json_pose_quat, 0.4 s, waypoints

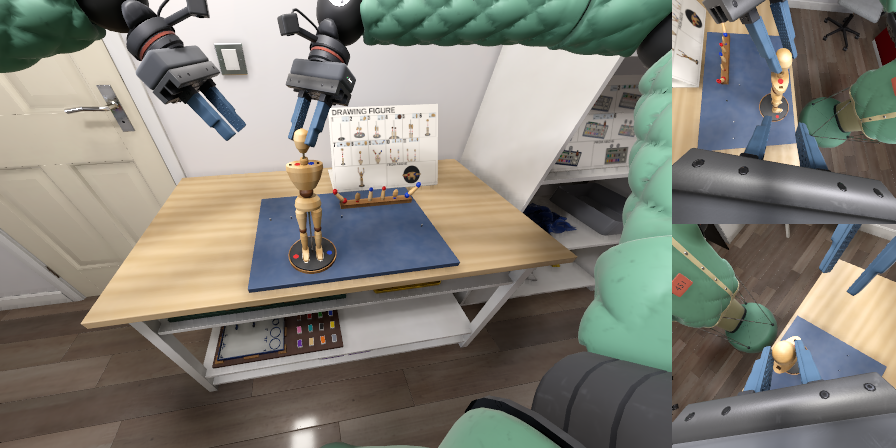R 567 -91 334, -34 46 -82, 80 60 1, 30. L 592 27 354, -23 -54 -81, -92 39 0, 34. Camera 142 -25 487, 73 -22 -65, -29 -96 0
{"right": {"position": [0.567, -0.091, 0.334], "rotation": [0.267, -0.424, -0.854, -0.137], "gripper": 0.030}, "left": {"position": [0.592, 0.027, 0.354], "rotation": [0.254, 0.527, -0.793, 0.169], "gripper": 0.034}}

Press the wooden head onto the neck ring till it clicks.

{"right": {"position": [0.567, -0.091, 0.326], "rotation": [0.268, -0.425, -0.854, -0.135], "gripper": 0.021}}
